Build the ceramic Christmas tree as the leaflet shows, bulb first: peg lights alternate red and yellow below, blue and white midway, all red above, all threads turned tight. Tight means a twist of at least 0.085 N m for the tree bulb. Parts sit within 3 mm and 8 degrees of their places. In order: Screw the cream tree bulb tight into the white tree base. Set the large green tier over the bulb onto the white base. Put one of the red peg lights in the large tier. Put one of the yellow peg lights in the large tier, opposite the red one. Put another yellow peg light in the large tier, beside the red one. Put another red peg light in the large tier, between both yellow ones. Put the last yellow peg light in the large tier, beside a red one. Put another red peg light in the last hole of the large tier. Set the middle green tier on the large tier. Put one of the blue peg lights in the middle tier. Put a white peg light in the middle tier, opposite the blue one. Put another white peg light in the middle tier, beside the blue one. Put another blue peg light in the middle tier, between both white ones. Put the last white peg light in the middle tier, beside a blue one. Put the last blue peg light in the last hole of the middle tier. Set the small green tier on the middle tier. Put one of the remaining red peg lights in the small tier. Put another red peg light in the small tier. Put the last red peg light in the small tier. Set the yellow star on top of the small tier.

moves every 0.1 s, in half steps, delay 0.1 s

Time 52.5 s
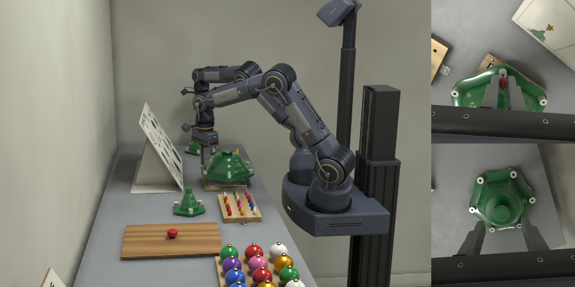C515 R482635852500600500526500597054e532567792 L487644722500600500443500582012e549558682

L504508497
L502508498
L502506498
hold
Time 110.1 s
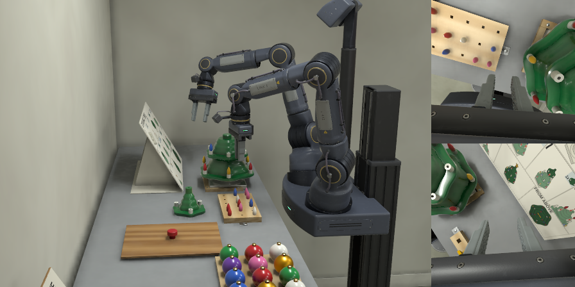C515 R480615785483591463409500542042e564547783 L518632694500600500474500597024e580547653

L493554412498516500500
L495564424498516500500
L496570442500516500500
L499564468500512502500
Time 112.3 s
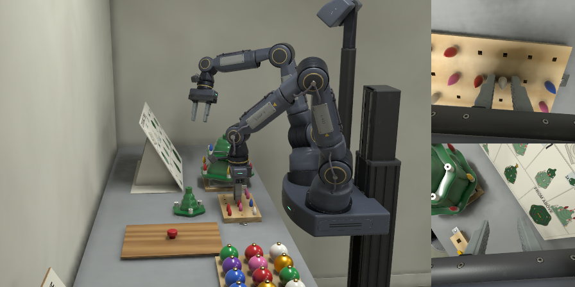C515 R480615785483591463409500542042e564547783 L516659674500600500491500600012e571550651

hold
hold
L502490500
L502472500500502500490
L497450509500506500500
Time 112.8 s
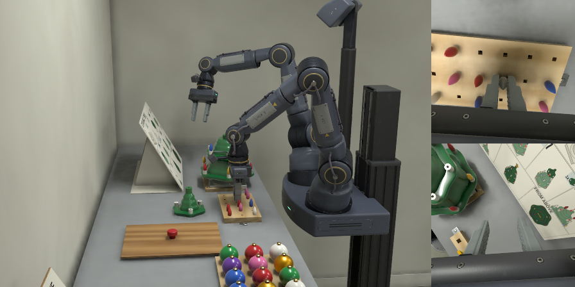C515 R480615785483591463409500542042e564547783 L516658674500600500491500600011e573549650

L494430525500510500500
L487420545500514500500
L482426562500516500500
L476436575500518500500
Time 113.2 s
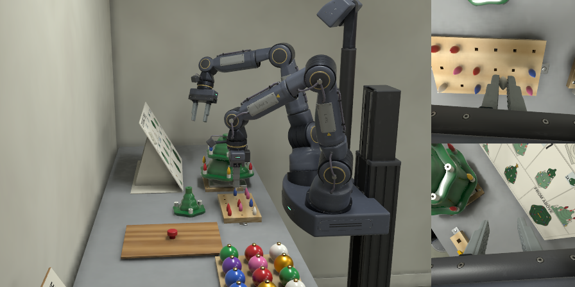C515 R481614785483591463409500542042e564547783 L514643681500600500500500600011e576548652

L473448582500518500500
L472454586500516500500
L472458588502516500500
L471460592502518500500
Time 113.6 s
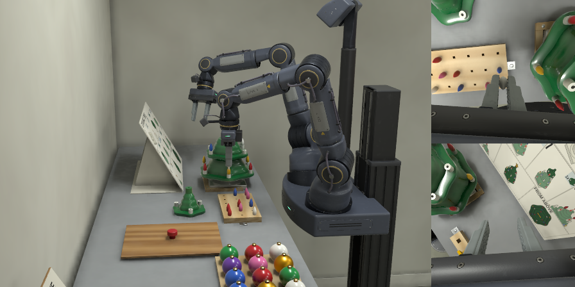C515 R480615785483591463409500542042e564547783 L507631699500600499513501599011e568549659

L471460590500516500500
L472460588500516502500
L471460590500516502500
L471462590500516500500
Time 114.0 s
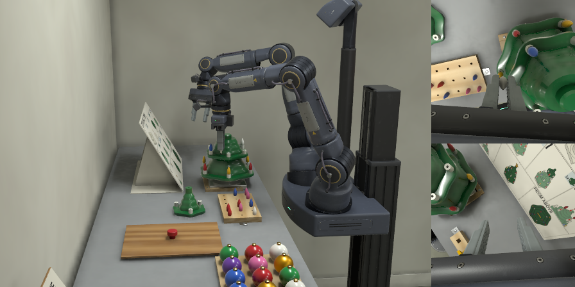C515 R480615785483591463409500542042e564547783 L501623719500600500526500597011e559552670

L471466592500518500500
L472480588502518502500
L474502577502516502500
L481522556500512500500
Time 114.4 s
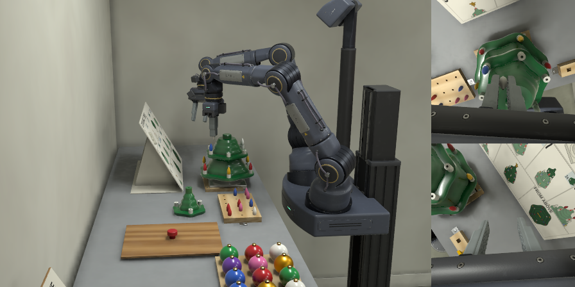C515 R480615785483591463409500542042e564547783 L494617739500600500538500593011e549559685

L492534528500508500500
L499528504
hold
hold
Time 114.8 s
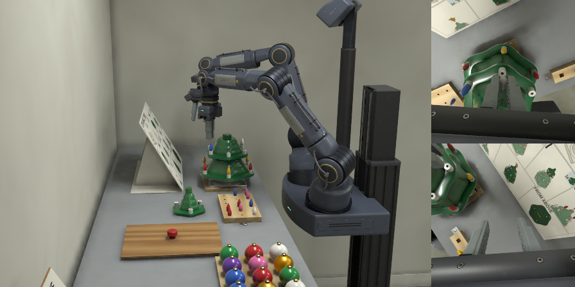C515 R480615785483591463409500542042e564547783 L492623744500600500542500591011e547561688

hold
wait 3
L504500497
hold
hold
